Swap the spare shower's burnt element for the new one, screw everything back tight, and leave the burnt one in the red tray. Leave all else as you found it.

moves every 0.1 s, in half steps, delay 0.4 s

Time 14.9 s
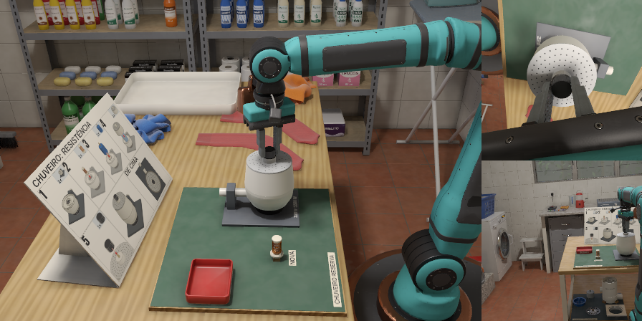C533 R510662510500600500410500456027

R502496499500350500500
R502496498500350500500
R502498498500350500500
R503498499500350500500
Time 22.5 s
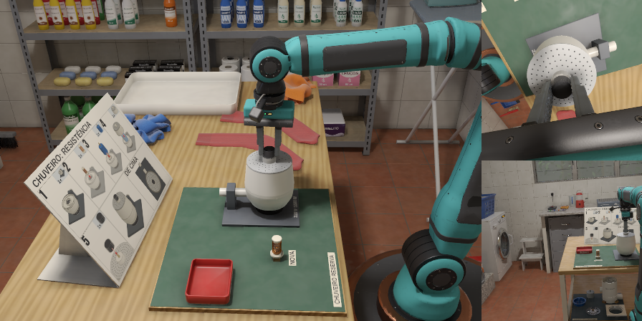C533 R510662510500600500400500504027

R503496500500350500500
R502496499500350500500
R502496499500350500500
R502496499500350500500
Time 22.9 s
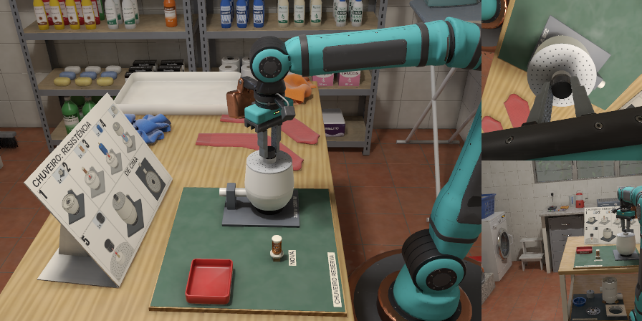C533 R510662510500600500430500429027

R502496498500350500500
R502498498500350500500
R501498498500350500500
R501498498500350500500
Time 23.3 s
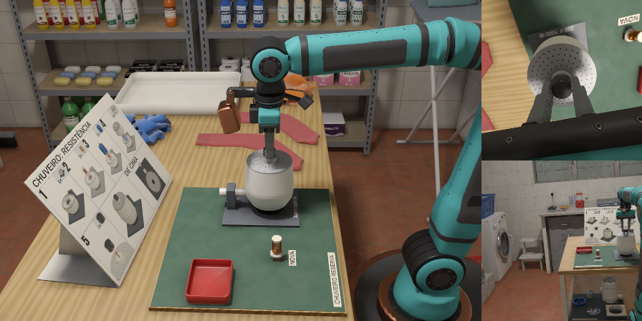C533 R510662510500600500506500400027

R501498499500350500500
R501498497500350500500
R501498497500350500500
R502498498500350500500
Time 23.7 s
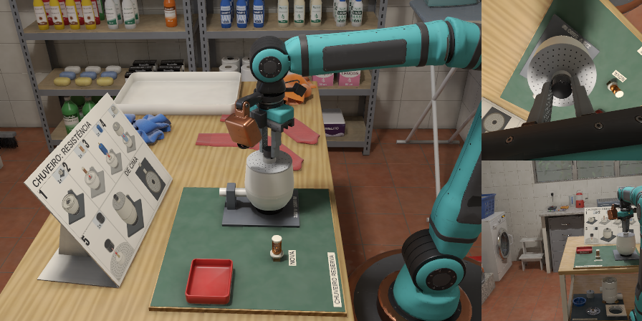C533 R510662511500600500578500437027

R502498498500350500500
R503498497500350500500
R504498497500350500500
R503498497500370500500
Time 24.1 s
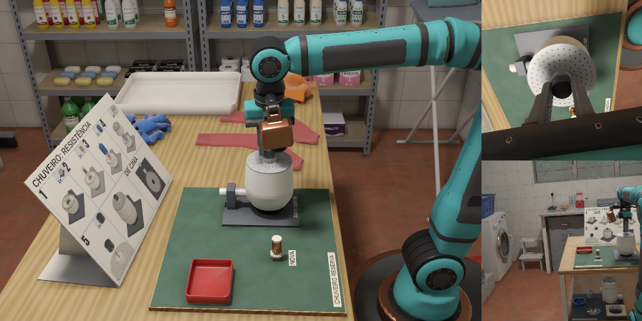C533 R510662511500600500599500516027

R503498497500414500500
hold
hold
R504498499498496501500
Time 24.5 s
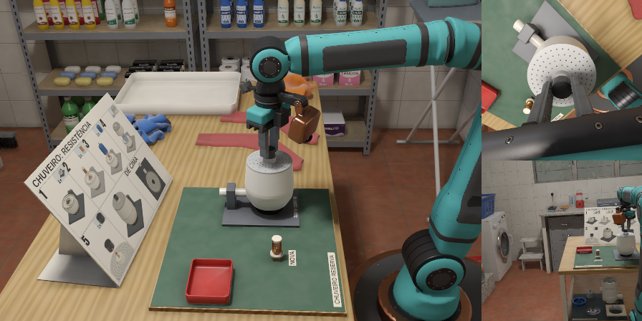C533 R510662511500600501555500584027

hold
hold
hold
R502498499500500500500
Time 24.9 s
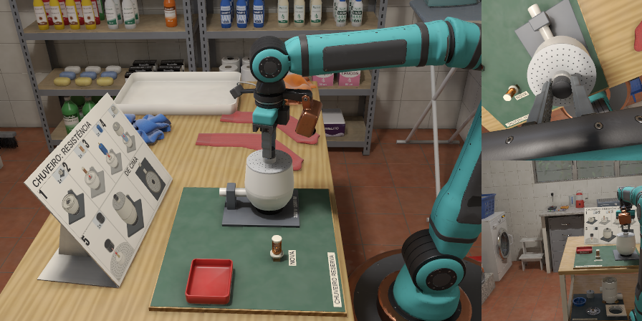C533 R510662510500600501530499595027

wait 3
R502498499500500500510
hold
hold
R502498499498514501500
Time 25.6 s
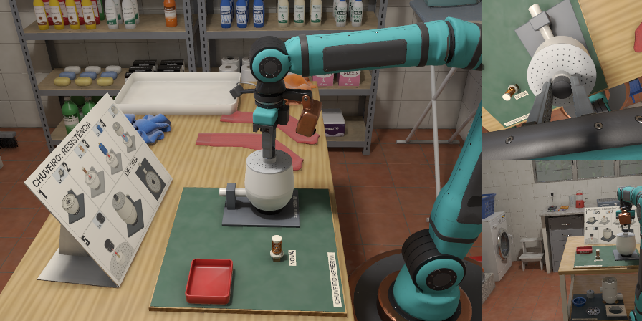C533 R510662511500600501529499596027

R504498499498530501500
R504498499498566501500
R504498499500600500500
R502498499500630500500
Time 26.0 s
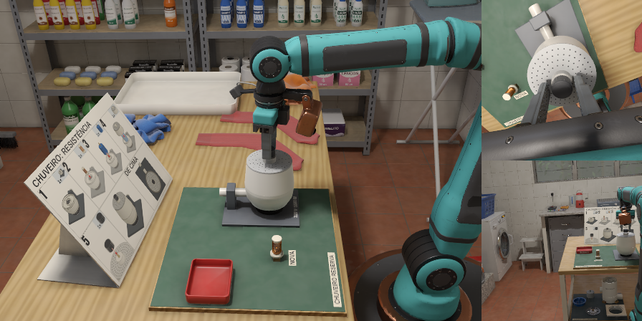C533 R510662510500600501529499596037

R502498499500644500500
R503498500500648500500
R503498499499650502500
R502498501499650502500
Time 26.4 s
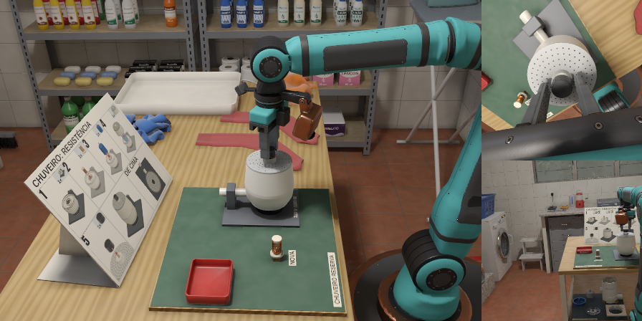C533 R510662510500600500555500584037

R502498500500650502500
R502498500498650500500
R502498500498650500500
R503498501498650501500
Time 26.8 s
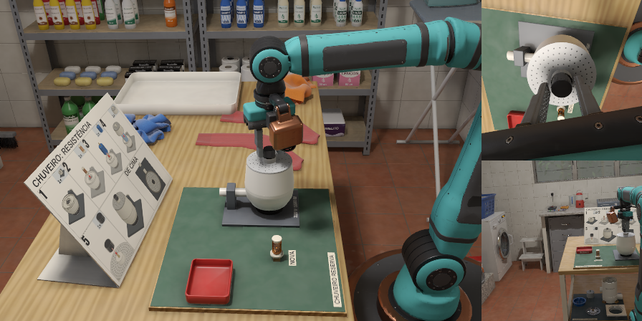C533 R510662510500600500598500518037

R503498500500650500500
R503498500500650500500
R503498499500650500500
R502498501500650500500
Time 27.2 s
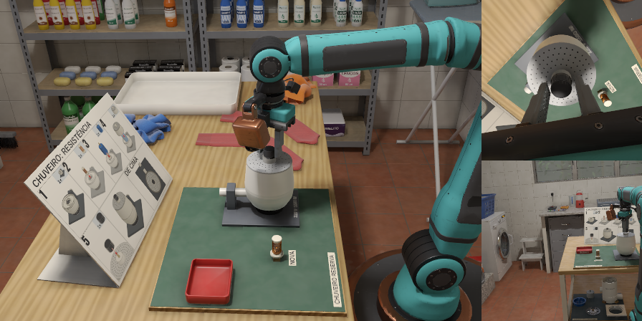C533 R510662510500600500579500439037

R502496500500650500500
R502498500500650500500
R502498499502650499500
R502498499502650499500
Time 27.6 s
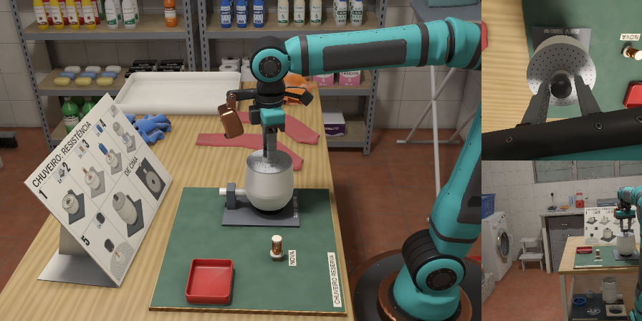C533 R510662510500600500508500400037

R503498500500650500500
R503498499500650500500
R502498501500650500500
R502498500500650500500
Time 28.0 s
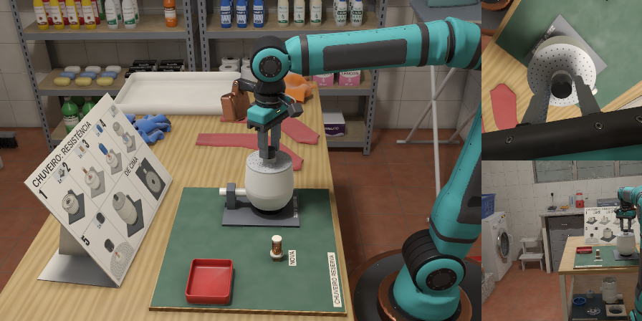C533 R510662510500600499431500427037

R500498500500648500500
R502498500500616500500
R502498499500572500500
hold
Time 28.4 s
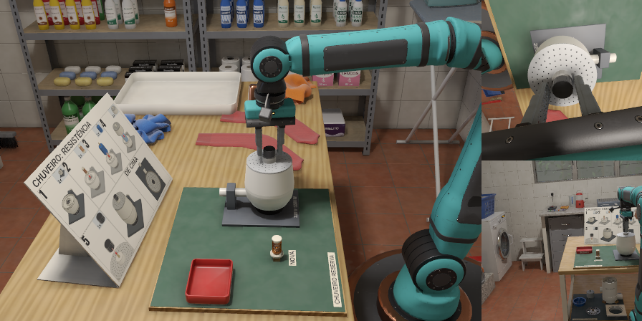C533 R511662510500600500400500502037

R503498500500510500463
hold
hold
hold
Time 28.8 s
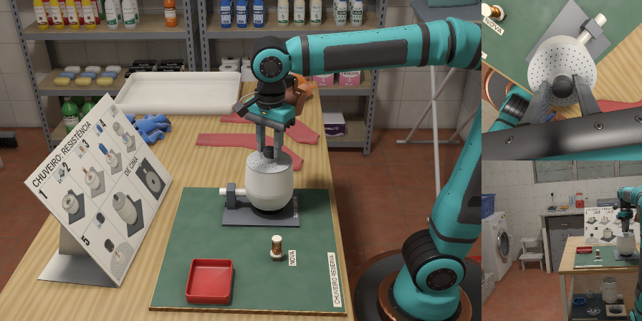C533 R510662510500600500424500566037

hold
R503498500500488500500
R503496500500470500500
R503496500500436500500
R502496499500398500500
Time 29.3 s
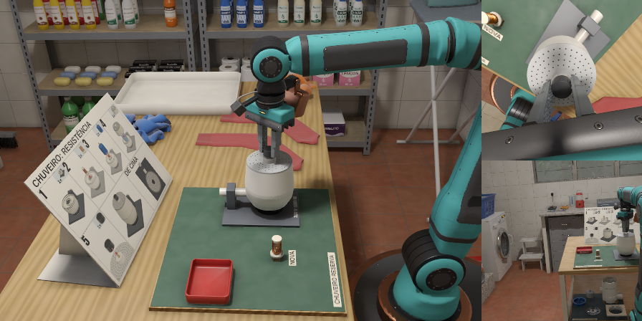C533 R510662510499600500428500569027

R502496499500370500500
R502496499500356500500
R502496499500352500500
R502496500500350500500
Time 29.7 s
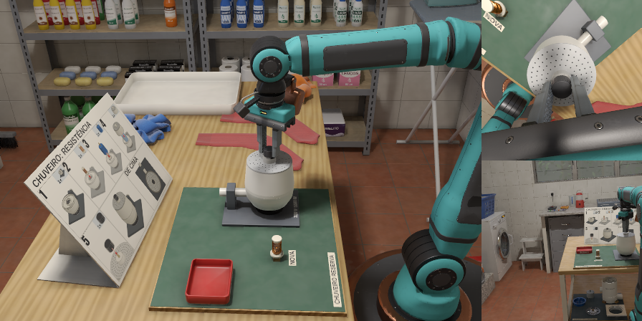C533 R510662510500600500415500553027

R502496498500350500500
R503496499500350500500
R503496499500350500500
R503496500500350500500
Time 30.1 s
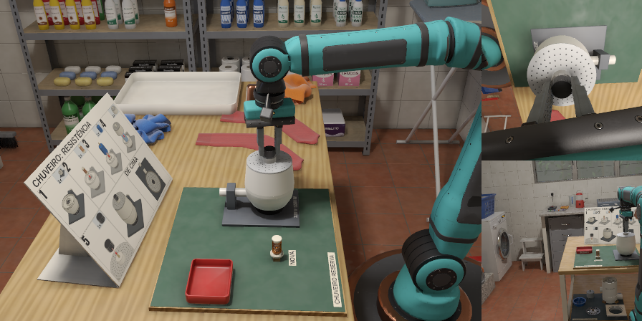C533 R510662510500600500403500478027

R502496499501350502500
R502498499501350502500
R502498500500350500500
R502498498500350500500
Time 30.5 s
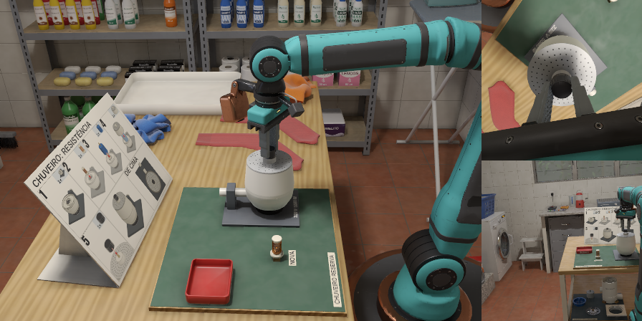C533 R510662510500600500451500413027

R502498498500350500500
R503498499500350500500
R501498498500350500500
R502498499500350500500
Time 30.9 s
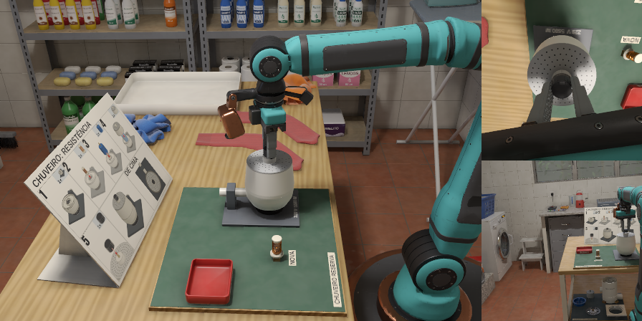C533 R510662510500600500532500405027

R502498499500350500500
R501498497500348500500
R502498498500348500500
R502498498500350500500
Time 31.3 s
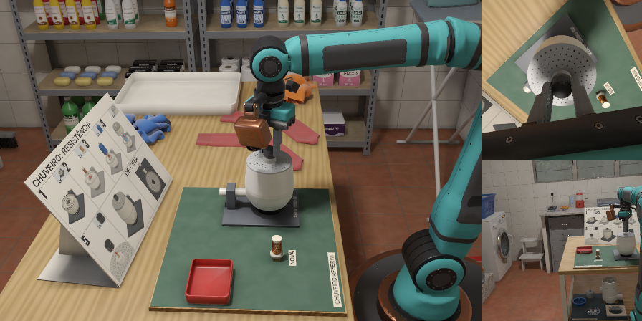C533 R510662510500600500592500460027

R503498499500350500500
R503498499500352500500
R503498497500382500500
R503498498500428500500
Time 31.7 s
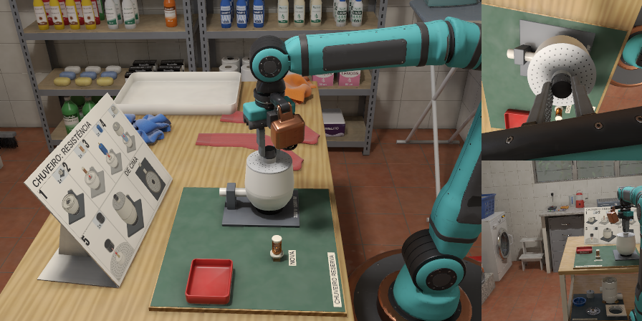C533 R510662511500600500591500542027

hold
hold
hold
hold
